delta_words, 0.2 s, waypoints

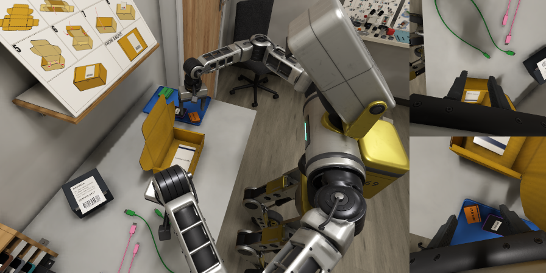R -25 658 726, -2 100 4, -95 -1 -33, 83. L -71 591 265, -11 96 24, -95 -17 25, 41. Base. Camera 770, 3 75 66, 100 -5 0

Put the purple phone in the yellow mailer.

R left 10 down 8 away 41 tipaway 1 ccw 13 tipleft 1 L right 0
